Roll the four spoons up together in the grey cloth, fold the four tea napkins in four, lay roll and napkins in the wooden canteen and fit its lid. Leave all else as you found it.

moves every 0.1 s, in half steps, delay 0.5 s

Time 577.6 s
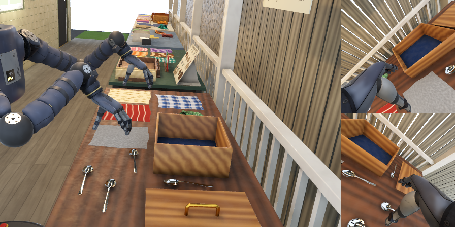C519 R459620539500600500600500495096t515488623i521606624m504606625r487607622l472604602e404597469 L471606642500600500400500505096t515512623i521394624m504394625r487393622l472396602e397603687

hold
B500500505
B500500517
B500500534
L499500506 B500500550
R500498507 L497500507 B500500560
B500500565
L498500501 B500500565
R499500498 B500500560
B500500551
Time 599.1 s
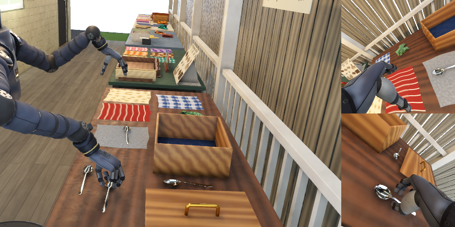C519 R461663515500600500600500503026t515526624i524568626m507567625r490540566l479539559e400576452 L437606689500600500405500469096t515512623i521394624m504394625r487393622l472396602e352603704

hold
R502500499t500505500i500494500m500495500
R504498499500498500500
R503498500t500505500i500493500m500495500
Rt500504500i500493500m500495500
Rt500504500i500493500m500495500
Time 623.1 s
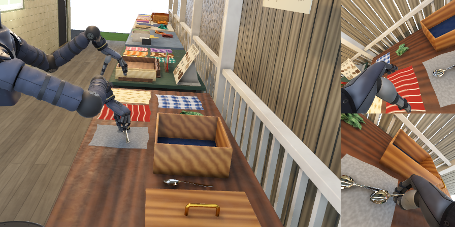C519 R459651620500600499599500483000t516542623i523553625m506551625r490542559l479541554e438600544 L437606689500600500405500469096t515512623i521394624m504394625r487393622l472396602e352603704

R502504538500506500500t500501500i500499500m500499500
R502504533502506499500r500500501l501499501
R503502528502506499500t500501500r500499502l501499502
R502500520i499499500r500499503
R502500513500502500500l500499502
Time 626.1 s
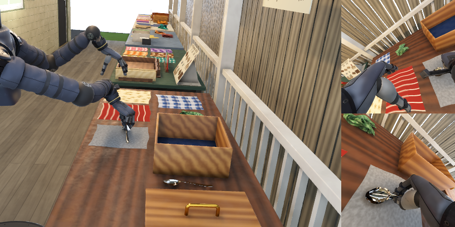C519 R461661645501600500598499479000t516542624i523553625m506550625r490542560l478540554e425600571 L437606689500600500405500469096t515512623i521394624m504394625r487393622l472396602e352603704

hold
hold
R498502501t500501500i500501500m500500499r500500501l501500501
Rt499494500i501506500m500507500r500499503l501500502
Rt499487501i501513501m500515501r500499505l501499504
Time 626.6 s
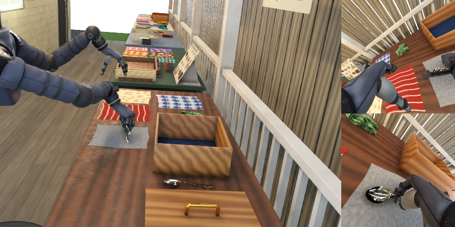C519 R461663645501600500598499481000t516542624i523553625m506550625r490542560l478540554e425601570 L437606689500600500405500469096t515512623i521394624m504394625r487393622l472396602e352603704

Rt499485501i500513500m500516501l500499504
R499502498i500509500m500514501r500499503l500499503
Rm500506500r500500502
R500500500m500502500
Rm500499500r500500501
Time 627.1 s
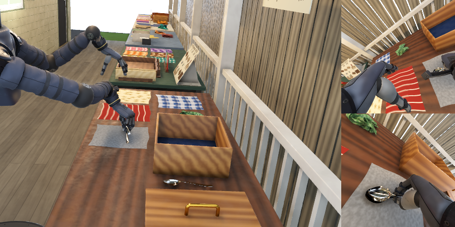C519 R461663645500600500598500481000t516541624i523554625m506551624r490541561l479540555e425601570 L437606689500600500405500469096t515512623i521394624m504394625r487393622l472396602e352603704

R500498500501500502500
hold
hold
R499486498
R499468498500498500500
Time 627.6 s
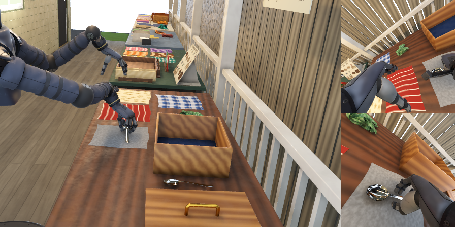C519 R461663645500600500598500481026t515527625i524567625m506569625r490540566l478539559e425602570 L437606689500600500405500469096t515512623i521394624m504394625r487393622l472396602e352603704

R500452497500494500500
R500444493500492500500
R502440479500488500500e534472466
R505442462498484501500
R504456440498476501500
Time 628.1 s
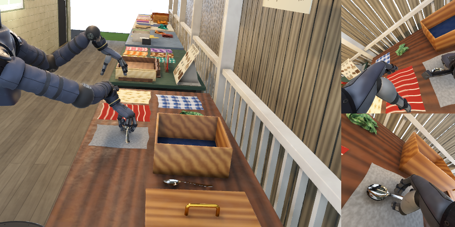C519 R461663645500600500598500481026t515526625i524567625m506568625r490540566l478539559e425601570 L437606689500600500405500469096t515512623i521394624m504394625r487393622l472396602e352603704

R505470420501470502500
R506484409501468502500
R507490404500466500500e530488377
R505494403500466500500
R505494403498466501500
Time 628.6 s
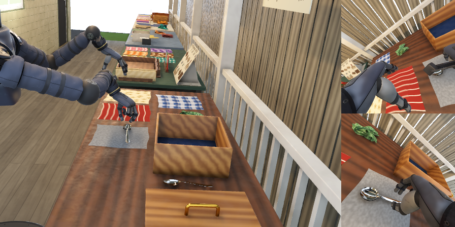C519 R461647640500600500600500491026t515526625i524567625m506568625r490540566l478539559e433595561 L437606689500600500405500469096t515512623i521394624m504394625r487393622l472396602e352603704

R505492403498466501500
R506492402501466502500e486478374
R507494404501466502500e478474376
R507494404500466500500e468472383
R506494402500466500500
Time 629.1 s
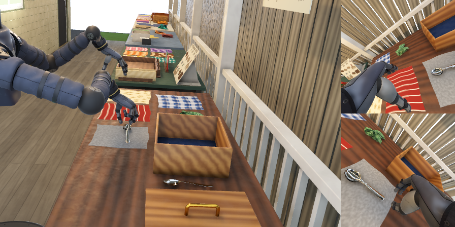C519 R463642615500600501598500522026t515526625i524567625m506568625r490540566l478539559e442593528 L437606689500600500405500469096t515512623i521394624m504394625r487393622l472396602e352603704

R507492404501466502500
R510494407500466503500
R516496410498466501500
R524500416500464500500
R533504422500464500500
